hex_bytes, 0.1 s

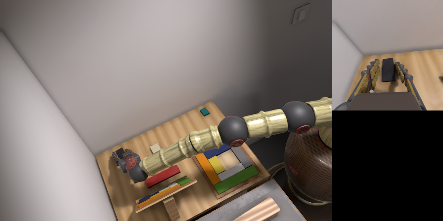R -398 1210 674, -48 60 64, 86 17 49, 51. Base. Camera 1239, -12 79 60, 99 14 0

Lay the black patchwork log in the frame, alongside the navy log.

800800800800800800C55800800800
